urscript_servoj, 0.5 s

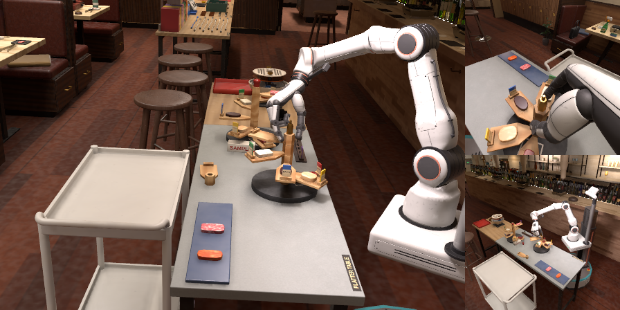R joints 20 18 96 13 100 -107, 534 7 197, -37 27 -89, 59 81 0, 26, tips 21 34 176, 21 101 178, 9 61 102, -14 57 89, -31 57 79. Torso joints 413. Base. Camera -89 1497 789, 45 -80 -39, -86 -51 5
servoj([0.3453, 0.3068, 1.6766, 0.2209, 1.7459, -1.8729])
rq_move(206)
set_thumb([0.021, 0.034, 0.176])
set_index([0.021, 0.101, 0.178])
set_middle([0.009, 0.061, 0.102])
set_ring([-0.014, 0.057, 0.089])
set_little([-0.031, 0.057, 0.079])
set_torso([0.413])
set_base([0.000, 0.000, 0.0000])

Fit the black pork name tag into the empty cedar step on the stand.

servoj([0.3812, 0.3813, 1.4942, 0.1504, 1.8685, -1.8806])
rq_move(221)
set_thumb([0.021, 0.041, 0.176])
set_index([0.022, 0.092, 0.178])
set_middle([0.009, 0.061, 0.105])
set_ring([-0.014, 0.057, 0.093])
set_little([-0.030, 0.056, 0.085])
